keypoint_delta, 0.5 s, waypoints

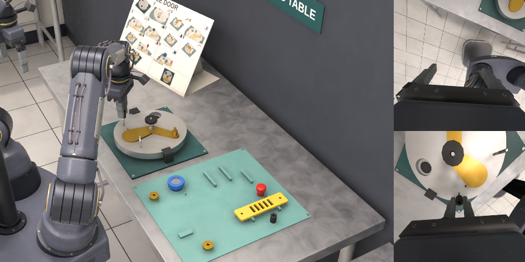R -234 1078 1539, 0 100 0, -27 0 -96, 17. L -538 864 1496, 0 100 0, 70 0 -72, 110. Base. Camera 1172, 0 60 80, 100 -1 0

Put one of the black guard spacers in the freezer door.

R500512500498499494502499506 L500500500500500500500500500 B500500500
